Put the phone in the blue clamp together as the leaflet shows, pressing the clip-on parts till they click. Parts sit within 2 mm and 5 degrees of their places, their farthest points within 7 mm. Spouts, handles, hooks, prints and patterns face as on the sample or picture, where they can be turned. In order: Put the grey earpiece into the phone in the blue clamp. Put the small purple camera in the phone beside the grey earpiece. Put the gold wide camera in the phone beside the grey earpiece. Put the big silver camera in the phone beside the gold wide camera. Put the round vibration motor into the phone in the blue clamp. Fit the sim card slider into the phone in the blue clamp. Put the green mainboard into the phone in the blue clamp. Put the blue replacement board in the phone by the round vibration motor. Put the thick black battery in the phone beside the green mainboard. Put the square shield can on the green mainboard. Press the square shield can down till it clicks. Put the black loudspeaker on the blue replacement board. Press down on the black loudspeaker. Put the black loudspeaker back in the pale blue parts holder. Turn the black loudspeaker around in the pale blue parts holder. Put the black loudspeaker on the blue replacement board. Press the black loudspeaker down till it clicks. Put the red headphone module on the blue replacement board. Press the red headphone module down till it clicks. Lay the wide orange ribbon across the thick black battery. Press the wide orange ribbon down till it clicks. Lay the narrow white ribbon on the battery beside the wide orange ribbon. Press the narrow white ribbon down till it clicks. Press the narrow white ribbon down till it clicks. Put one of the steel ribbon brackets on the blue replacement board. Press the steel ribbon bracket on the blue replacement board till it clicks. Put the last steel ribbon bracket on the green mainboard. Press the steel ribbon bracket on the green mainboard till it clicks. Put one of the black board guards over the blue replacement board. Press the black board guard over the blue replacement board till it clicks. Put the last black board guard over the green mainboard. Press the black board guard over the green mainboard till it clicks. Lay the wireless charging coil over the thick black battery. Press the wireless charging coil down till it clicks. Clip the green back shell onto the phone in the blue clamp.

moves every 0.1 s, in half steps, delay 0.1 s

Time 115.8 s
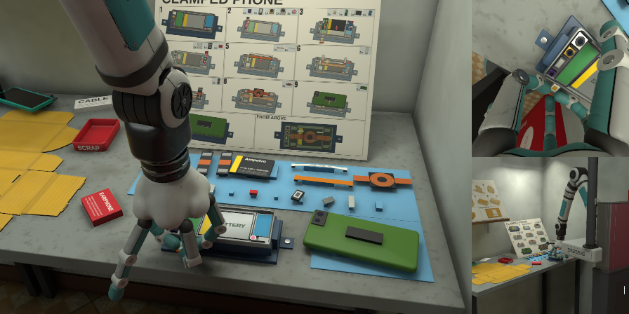C535 R475615359502600501588499452012t500488633i603466637m508512633r491511632l397466636e454462317

R502496501
R500498500
R500498500499500502500
hold
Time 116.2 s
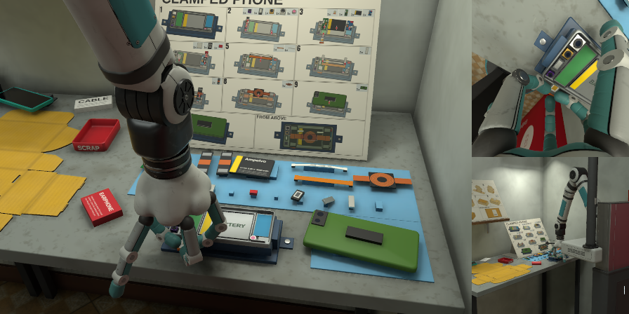C535 R475615360502600500588499452012t500488633i603466637m508512633r491511632l397466636e454462317

Rm499498498r502501500
hold
hold
hold
R503500499m499499500r501500500
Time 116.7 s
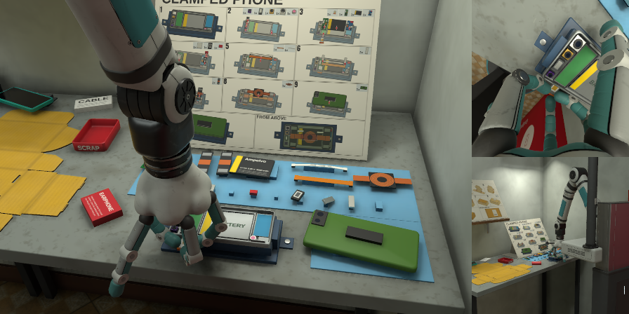C535 R475615360501600500588499452012t500488633i603466637m508512633r492512632l397466636e454462317

Rt500501500m500500501r500499500
R500490500t500499500m501501500r499500500
R499478497r499501500
R497474494500498500500t500498500
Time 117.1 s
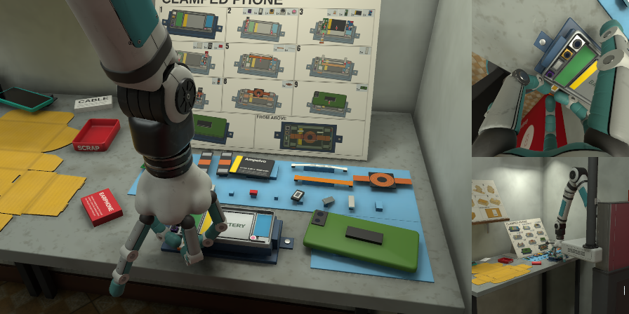C535 R475613360501600500588499452013t500487633i603466637m508513633r491512633l397466636e453461316

R490474488502496501500t500496500i503499498m502502500r498503500l497499498
R483484484501494503500t500492500i506498496m504505500r496505500l494498496
R478492482503490504500t500490500i507498495m506507500r494508500l493498495
R476496478503488504500t500489500i505498495m507509500r493509500l495498495
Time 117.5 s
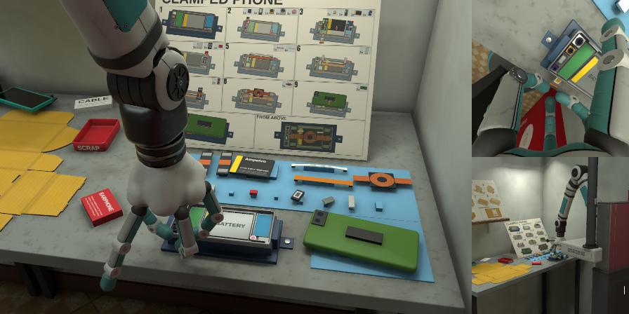C535 R473609359501600501589500454019t500483633i606465635m510515633r489514632l394465635e451459312

R474494477504490505500t500489500i503499497m507510501r493510501l497499497
R474494477504490505500t500489503i502499498m507510505r493510505l498499498
R476496478503490504500t500490506i502499498m507510509r493510509l497500498
R477496479503490504500t500491509i504499496m505507509r494509511l496499496
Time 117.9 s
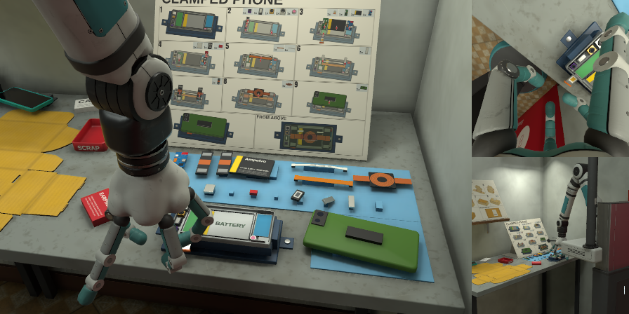C535 R468609354498600503592503462047t500469634i609464632m518525634r481525634l391464632e449456308

R480496482503492504500t500491510m507509509r494508508l498500498
R490496490t500493507m505506506r496506506
Rr498503503
Ri502499498
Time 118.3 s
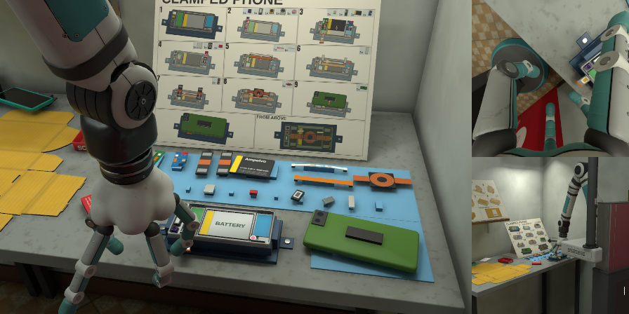C535 R463608351496600504594506467072t500458645i610464632m526536645r474536645l387464629e447455306

Rt500499500
Rt500498500i504499496
Ri503499497
hold
Ri503499497
R501500498
R501510498
